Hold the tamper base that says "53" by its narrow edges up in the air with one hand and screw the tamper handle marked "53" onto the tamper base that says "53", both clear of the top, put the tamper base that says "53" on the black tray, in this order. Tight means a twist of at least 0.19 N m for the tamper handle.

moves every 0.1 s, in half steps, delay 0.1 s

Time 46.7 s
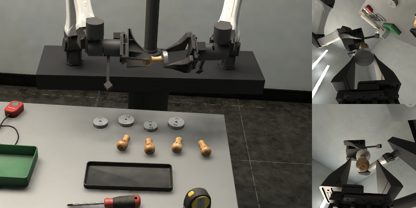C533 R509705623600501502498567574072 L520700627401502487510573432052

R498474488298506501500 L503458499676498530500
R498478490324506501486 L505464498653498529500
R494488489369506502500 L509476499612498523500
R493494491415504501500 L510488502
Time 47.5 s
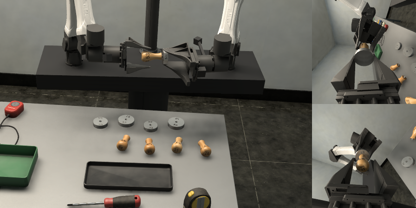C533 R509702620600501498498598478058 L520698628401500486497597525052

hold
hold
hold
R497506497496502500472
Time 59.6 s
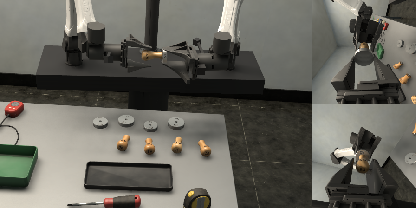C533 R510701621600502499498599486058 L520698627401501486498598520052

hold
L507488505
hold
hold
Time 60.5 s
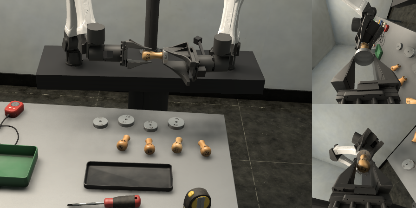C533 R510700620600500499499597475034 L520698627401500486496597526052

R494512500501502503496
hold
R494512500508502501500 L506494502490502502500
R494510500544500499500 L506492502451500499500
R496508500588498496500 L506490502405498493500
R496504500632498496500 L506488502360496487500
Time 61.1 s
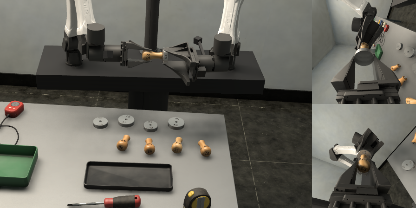C533 R510700620600500499500597476033 L520698627401500486496597525052

R496496500659498497500 L503480503328496482500
R496486498674500499500 L504472502308498478500
R498482495684502501500 L503468499300496475500
R496490494691502504500 L499476497299496473500
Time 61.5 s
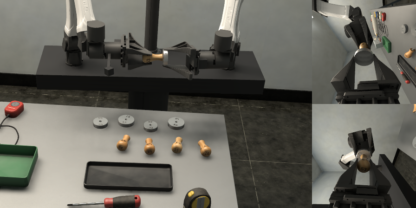C533 R510702621600500501500595531033 L520699628401498485503595470052

R493498495698504504500 L500484496300496471500
R490502498699506505500 L496488498302496472500
R490506498701508506500 L498492499304494472500
R492506492701508506500 L499492497302492476500
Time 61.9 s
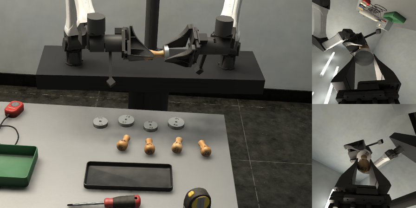C533 R511700622600500505496536593034 L520696629401497486512531406052

R490504487699510505500 L500488494301490478500
R490498483698512504500 L501478492299488479500
R489488480695514505500 L502468490293488481500
R488480476690516506500 L503456488288488479500
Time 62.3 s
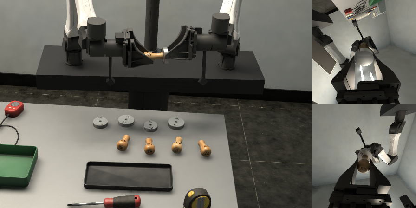C533 R511703625600501507494453588034 L519700630401499488511457410052

R489476474690516506500 L505448487283488479500
R491476475690516506500 L506444490281490480500
R495480476685516503500 L508444492284492482500
R496488483651512502500 L505450498319494487500
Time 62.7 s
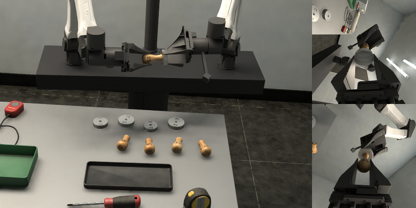C533 R511702625600501504500407536034 L519701630401500488505410457052

R496494494608510500500 L503452508362494492500
R496500500 L504454512
hold
R496500494
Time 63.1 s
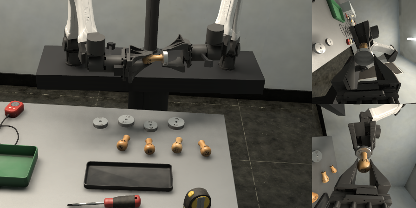C533 R511701625600502501502402479033 L519702630401501489497401514052

R497502492513506499500
hold
R495508491509506499521
R495508491
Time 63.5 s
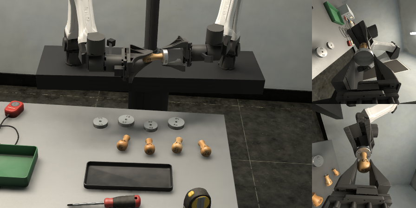C533 R511700625600501502501404473033 L518701631401501488496403523052

hold
hold
R498510495504504502518 L504462502482498508500
R497504501497508503500 L504462502521500513500
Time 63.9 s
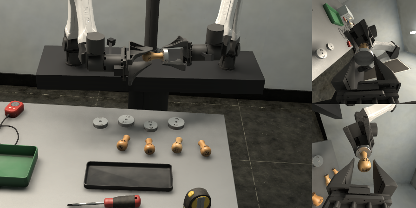C533 R511699625600500501501404472054 L519700631401501488496403525052

R499496508488514504500 L504460502566502519500
R500494506484526506500 L502458501607504523500
R498492504481536509500 L501452503633506523500
R497490497478546510500 L501452498653506523500
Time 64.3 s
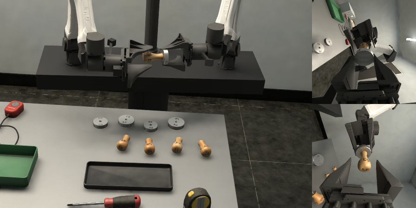C533 R511700625600502496501403474072 L519701631401500488501400497052

R498498490480552511500 L499454493665506521500
R497508486484556513500 L499460493669504521500
R495516481486558514500 L499470497672504519500
R492516477486560514500 L498476504674504520500
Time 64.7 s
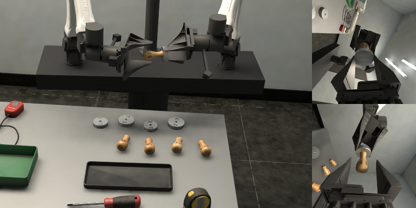C533 R510698626598503479500401483072 L519698630401499489508420440052

R490514476486558514500 L498476504672506519500
R490512478486554512500 L497478501669506521500
R490510478489546511500 L498478499668506522500
R491510481492536510500 L498476499666504522500
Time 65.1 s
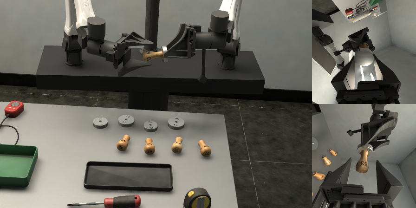C533 R510699625589505455501401490072 L519698629401500488511493401052

L498472499666504522500
R491510490 L499464497664504523500
L500458496661504524500
L500460496666504523500
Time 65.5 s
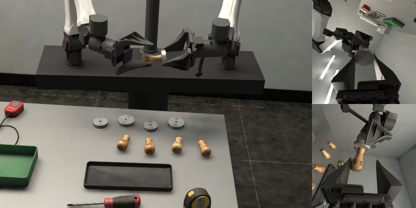C533 R510699622583506445502400492072 L519700629401502488510565425052

L502460496668502522500
L500460496668500524500
L500462494659498525500
L499478493622498520500
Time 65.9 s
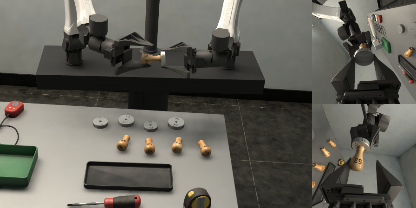C533 R509699622582506444502400493072 L518701629401503489505598482052

L496500494
L497510497547500511500
L497508497
hold
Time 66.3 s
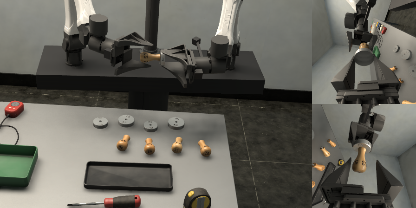C533 R509699622582506443502400493072 L518701628401502489498595532052

hold
hold
hold
hold
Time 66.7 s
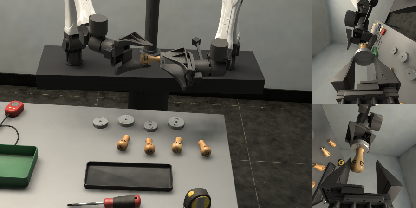C533 R509699622582506443502400493072 L518702628401501489497593537052

hold
R488524508501500503500
R479538509499498502486
R477540508
hold
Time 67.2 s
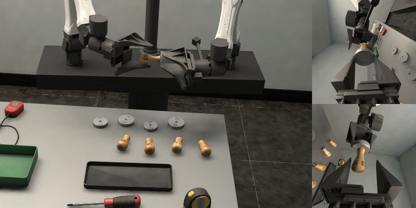C533 R509700622582506443502400492063 L518701628401501489497593537052

R490520504497498501500
hold
R498502506
hold
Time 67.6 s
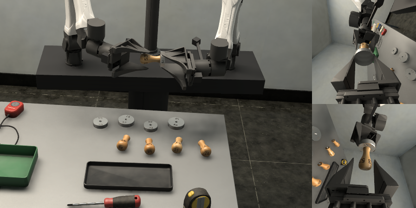C533 R507703622582507443502400491058 L518701628401501489497593537052

hold
R498508506497498501460
R498508506497498501460
R498508506497498501460
R498510506499498502466
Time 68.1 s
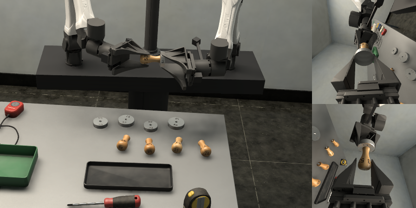C533 R507703622582506443502400492034 L518702628401501489497593537052

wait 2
L499490502471500501500
L499488502427500498500
L499486502381500494500
L500484500342498489500
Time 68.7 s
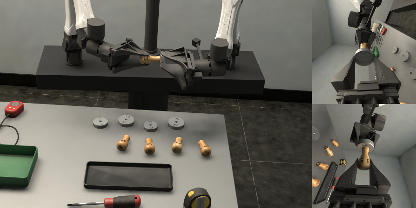C533 R507703622582506444502400492033 L518702628401500488498597524052

L500480500319498483500
L501478498308498478500
L500480496304498477500
L500482494306496478500
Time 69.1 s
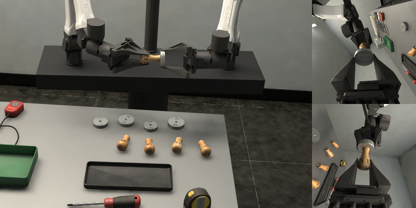C533 R507703623583505445501400492033 L518701629401499488504592460052

L500486489306496478500
L500490489306494478500
L500490489305492479500
L501488487303490483500
